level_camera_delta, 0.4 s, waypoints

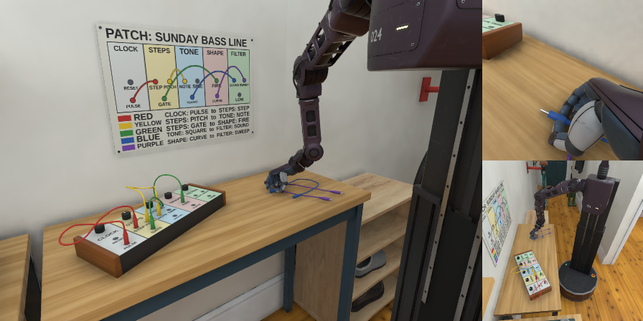R 105 380 882, -31 88 -35, -76 0 65, 3, tips 15 26 90, 16 46 91, 6 36 62, -8 34 55, -18 33 50. Base. Camera 378, 0 28 96, 100 2 0

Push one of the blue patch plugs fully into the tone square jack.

R501500499500500500497t501511495i502492495m500500496r500500497l500500498 B500500500
